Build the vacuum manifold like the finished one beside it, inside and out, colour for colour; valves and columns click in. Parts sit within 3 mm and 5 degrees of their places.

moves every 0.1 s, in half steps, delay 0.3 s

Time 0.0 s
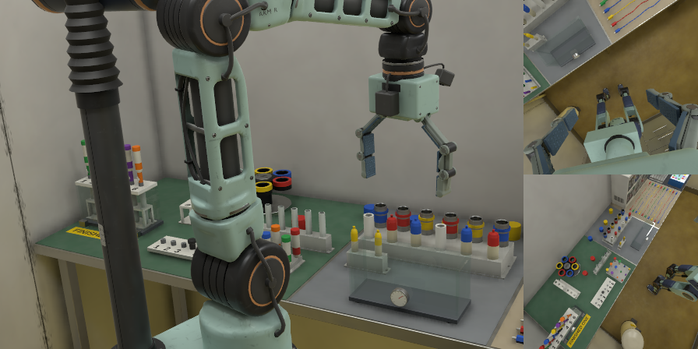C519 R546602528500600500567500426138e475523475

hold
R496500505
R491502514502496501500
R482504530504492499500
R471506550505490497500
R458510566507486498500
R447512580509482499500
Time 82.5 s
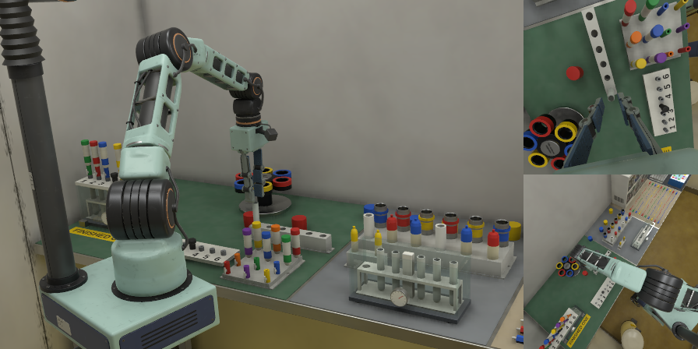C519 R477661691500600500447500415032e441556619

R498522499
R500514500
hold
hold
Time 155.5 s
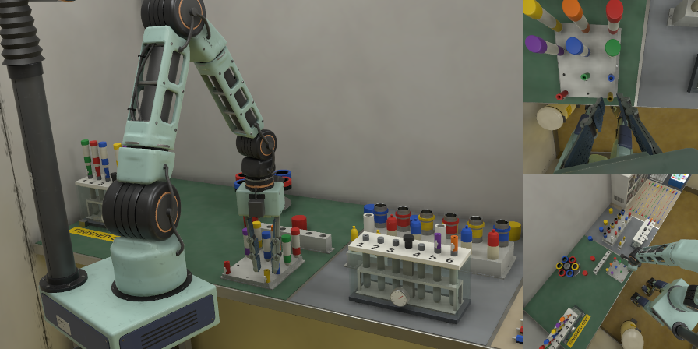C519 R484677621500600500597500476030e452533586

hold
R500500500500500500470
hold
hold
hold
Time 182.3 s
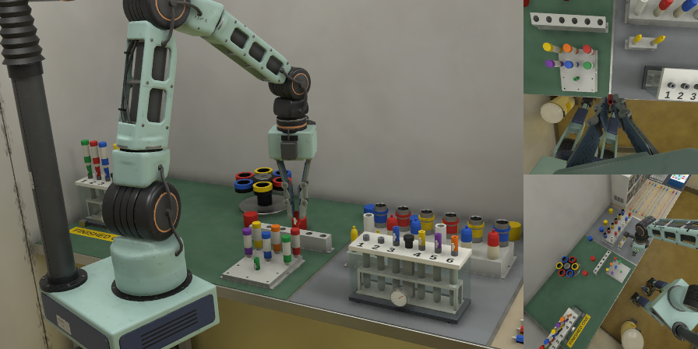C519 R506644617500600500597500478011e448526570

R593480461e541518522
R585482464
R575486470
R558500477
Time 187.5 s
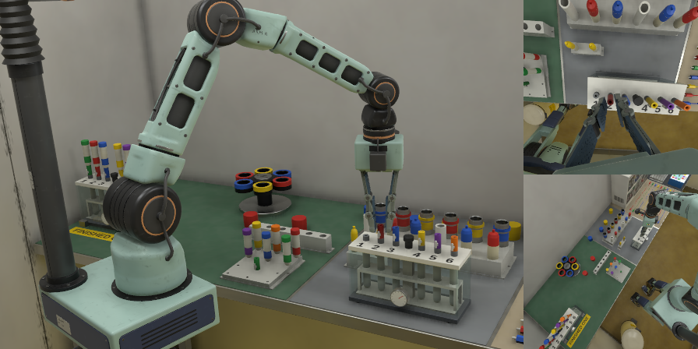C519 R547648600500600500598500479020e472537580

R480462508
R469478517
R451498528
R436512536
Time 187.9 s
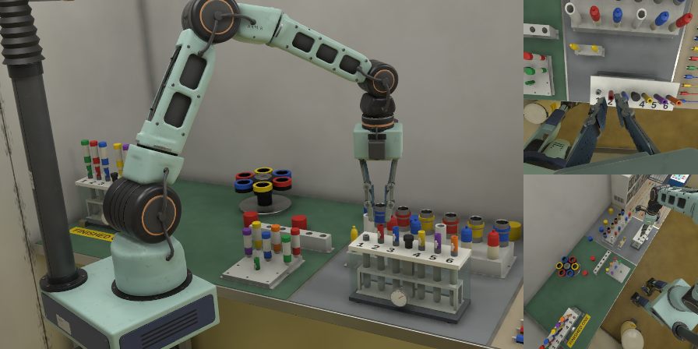C519 R546641601500600500598500479020e469535578

R425522543e457488503
R418526547500502500500
R413526549
R413524548
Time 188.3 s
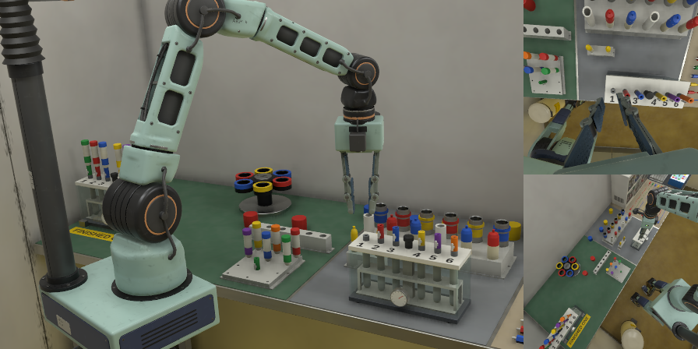C519 R538639605500600500598500479030e462531576

R413526549
R415526548
R415526548
R413526548
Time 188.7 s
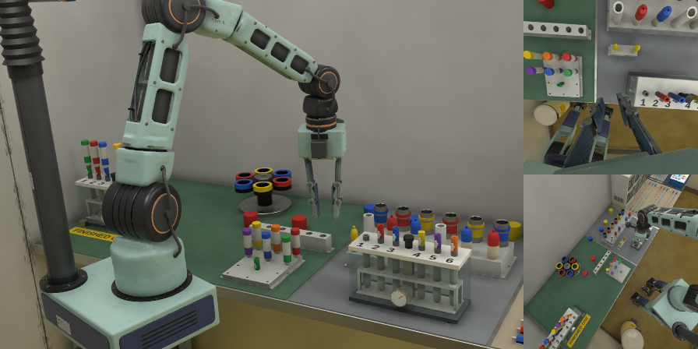C519 R517645617501600500597499478030e453529576

R415526548500502500500
R417530549
R428540540
R441550531
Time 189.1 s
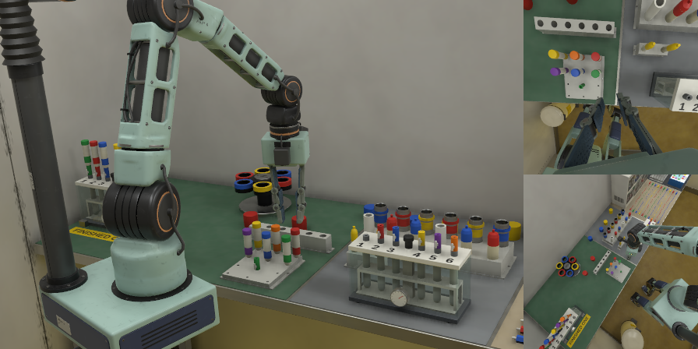C519 R497651627501600500597499478030e447528577

R462562521
R479566514
R489556507
R496538501
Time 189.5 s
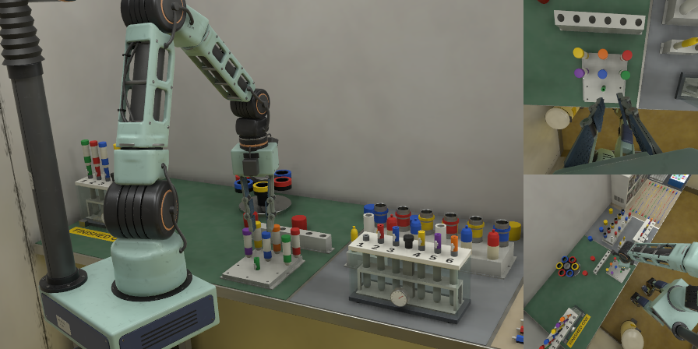C519 R481660636501600500597499477030e444530583

R501520498
hold
hold
R500500500
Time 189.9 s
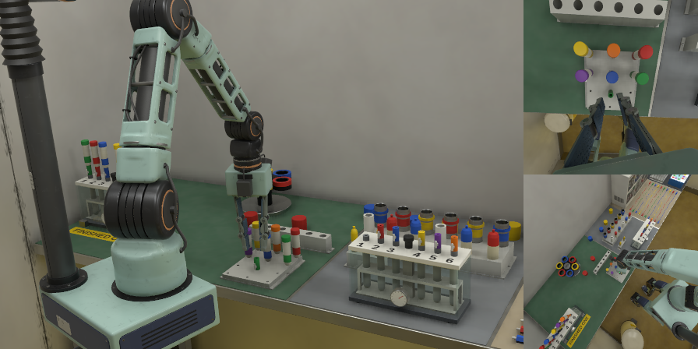C519 R478672638501600500597499477030e446534591

hold
hold
R500504500e495502509
R500510500
R499522502
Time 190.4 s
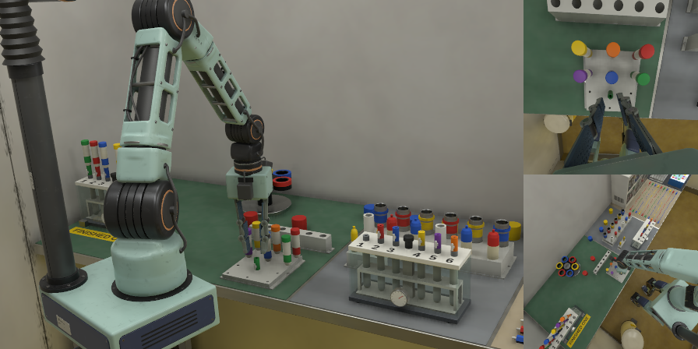C519 R478673638501600500597500477030e446534592

R499528502
R500528500
R500522500
R500512500
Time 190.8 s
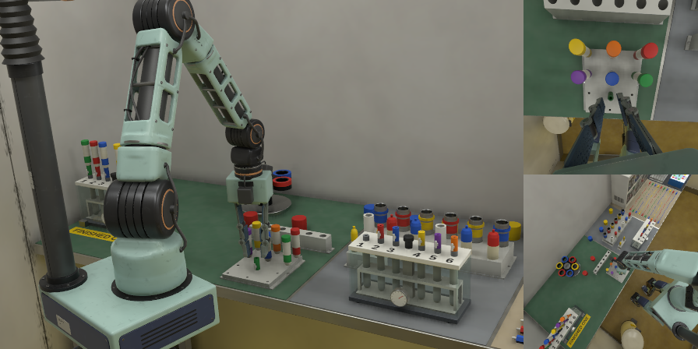C519 R478676638500600500597500477030e446535594

R500504500
R500502500
R500500500500500500470
hold
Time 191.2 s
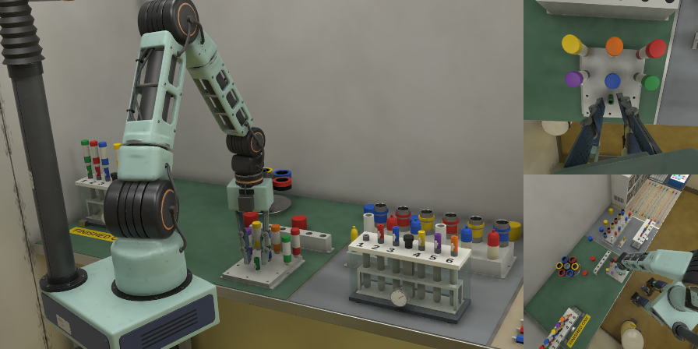C519 R478680638501600500597499477030e448538597

hold
hold
hold
hold
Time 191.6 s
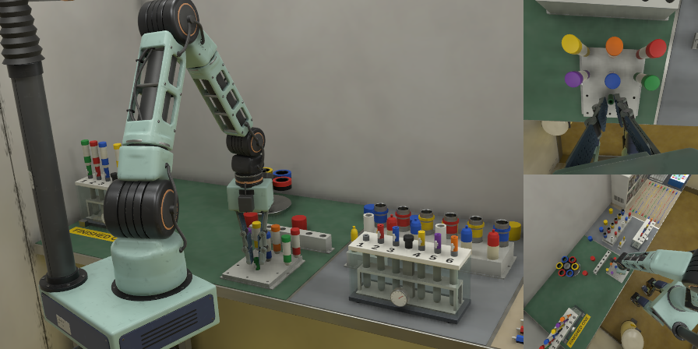C519 R478680638501600500597500477013e448538597

hold
hold
R500492500
R500478500
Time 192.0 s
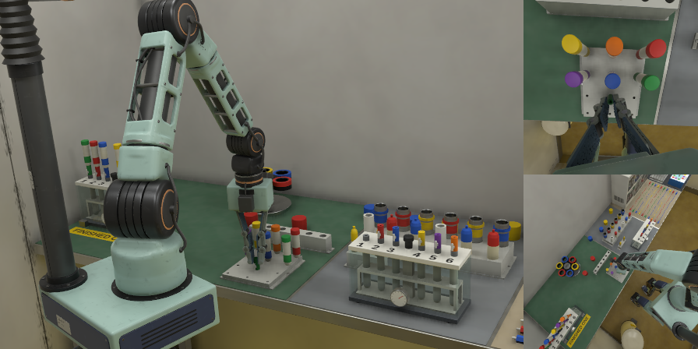C519 R478680638501600500597499477012e448538597

R500456500
R503436499
R511418493
R521406488
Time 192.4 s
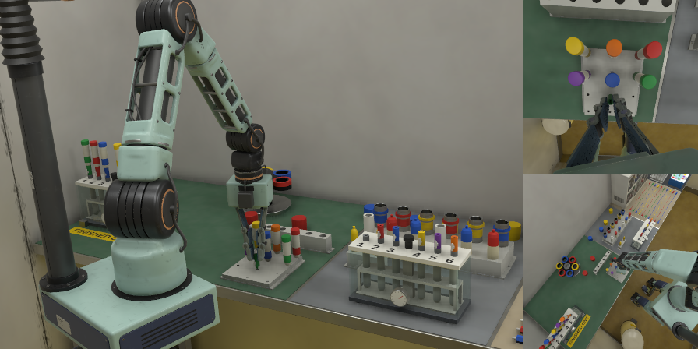C519 R478677638501600500597500477011e447536596

R538410479
R554422469
R572438460
R582456453
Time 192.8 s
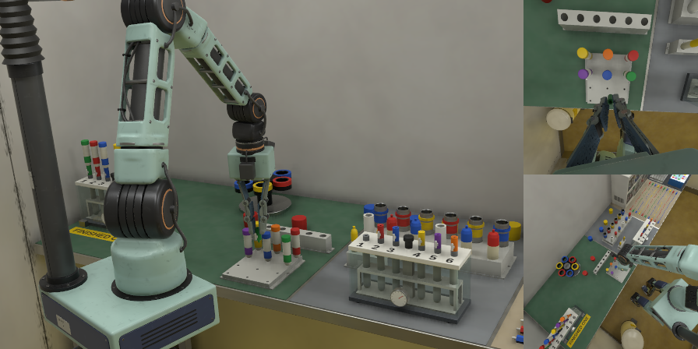C519 R481658636501600501597499477011e444530583

R589470451
R591476452
R592478450500498500500
R590478449
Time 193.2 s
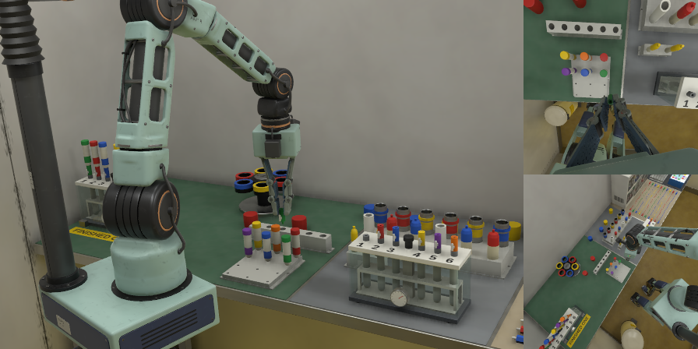C519 R498646627500600500597500477011e445527574

R590478449
R589478451
R582482453e531514514
R572486460
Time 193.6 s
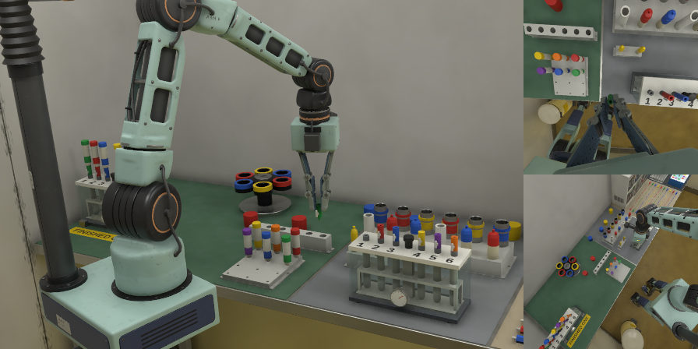C519 R516641618500600501597500478011e452528574

R554498471499498497500
R538514479
R521528488
R509530497
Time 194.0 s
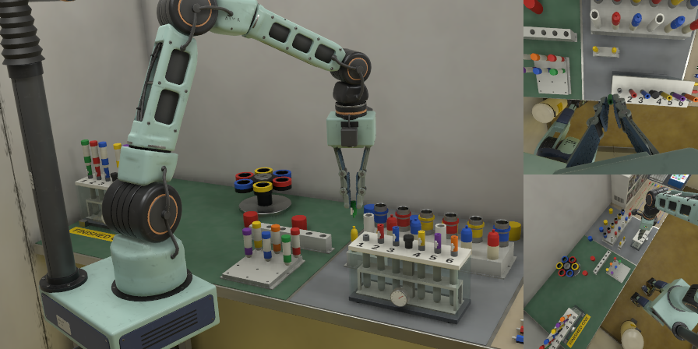C519 R535637607500600500598500478011e459531577

R502520501
R500508500
hold
hold
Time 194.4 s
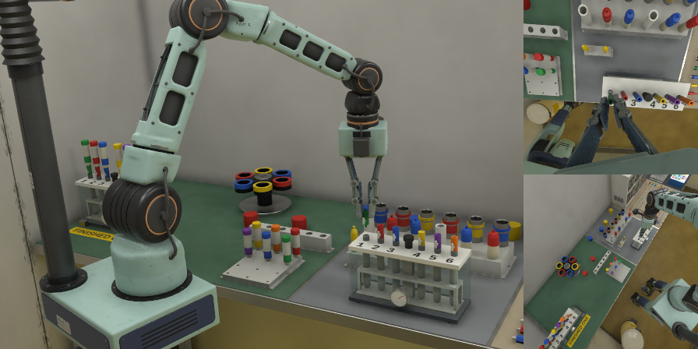C519 R540642605500600500598500479011e464533579

R500506500
R498512499
R498516499501502503500
R500518500
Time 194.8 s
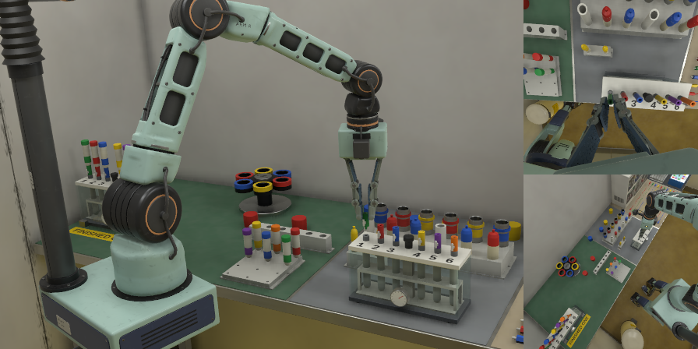C519 R540643605501600500598499479011e464534579

R502518501
R500518500
R500520500
R500522500
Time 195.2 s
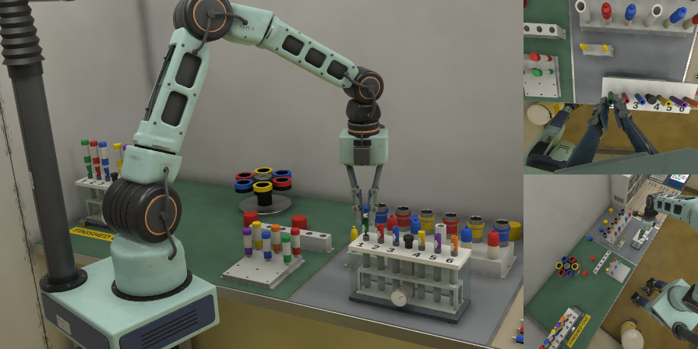C519 R539647605499600500597501478011e466534580

R500532500
R500538500
R500542500
R500546500
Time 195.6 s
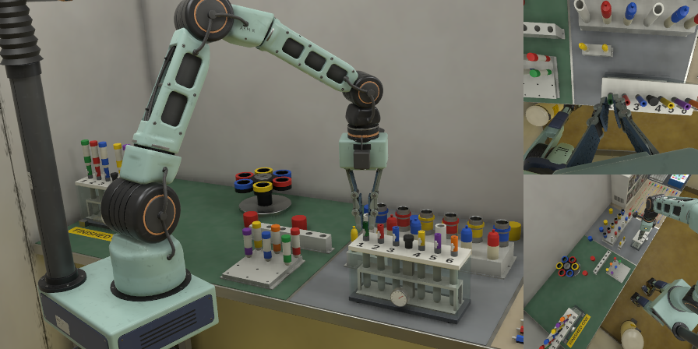C519 R539648605500600501597500478011e467535581

hold
R500546500
hold
hold
R500528500
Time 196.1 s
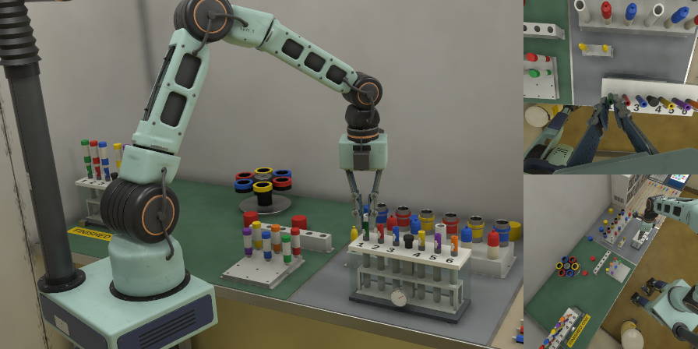C519 R539649605501600502598500478011e467535581

R500512500
R498502499497500501500
R498494499
hold
R500494500
hold
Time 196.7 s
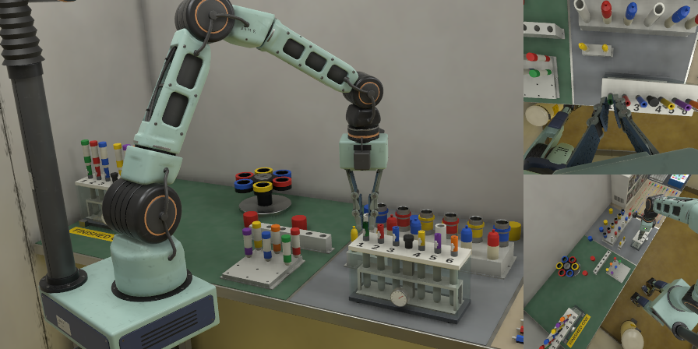C519 R539649605500600501598500478011e466535580

hold
hold
R500502500
R500504500498500499510
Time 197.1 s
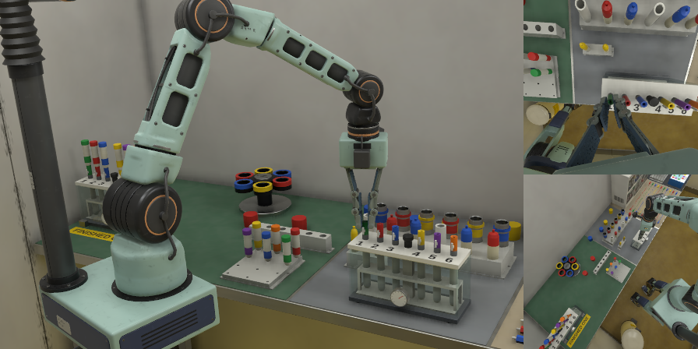C519 R539648605500600501598501478011e466535580

R500504500498500499508
hold
hold
hold
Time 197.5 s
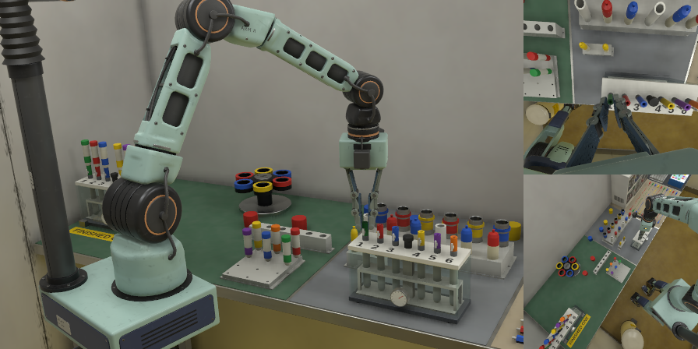C519 R539648605500600500598500478016e467535580

hold
R500490500
R500478500
R499464502
R496454505500500500512
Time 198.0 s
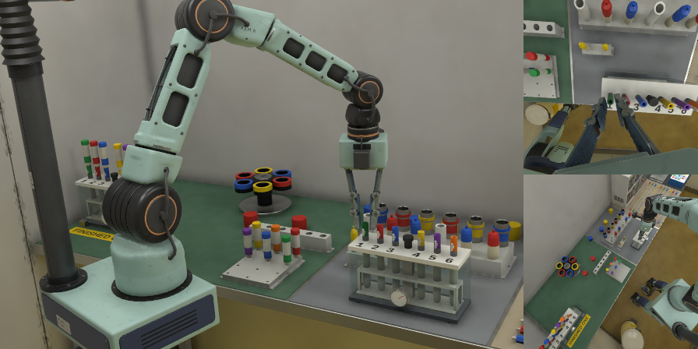C519 R539648605500600500598500478020e466535581

R488462511500504500500
R484476518500506500500
R486490517500512500500
R490496511500518500500
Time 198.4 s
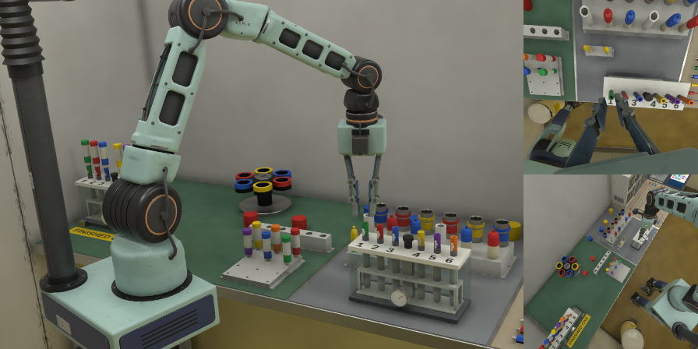C519 R539640605500600500597500478024e464533578

R490502511500522500500
R486504517500526500500
R477508524499530502500
R471508531500532500500
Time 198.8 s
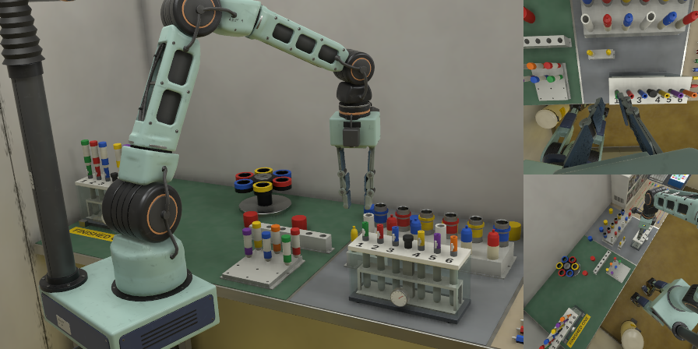C519 R536637609500600500595500467032e461532578

R470510534500534500500
R470510534500536500500
R470512534500536500500
R467510536500536500500e481502519
